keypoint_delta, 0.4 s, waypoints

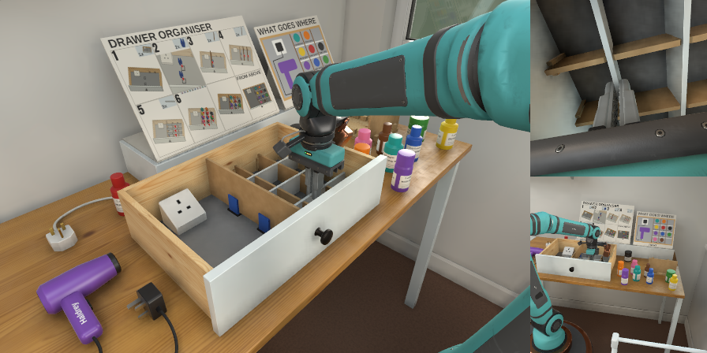R 92 437 623, 0 100 0, -70 0 71, 5. Base. Camera 500, -2 53 85, 100 4 0

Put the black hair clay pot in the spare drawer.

R500504500514501485486501514
